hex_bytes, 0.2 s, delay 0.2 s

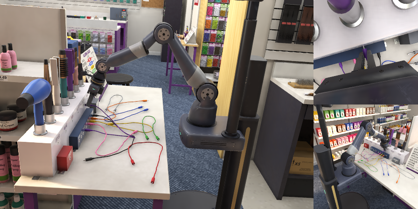R -319 545 1417, -34 94 0, -1 0 100, 11. Base. Camera 661, 2 35 94, 100 -7 0

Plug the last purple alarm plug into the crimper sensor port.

85880281C800800800FFF7FC7FF800
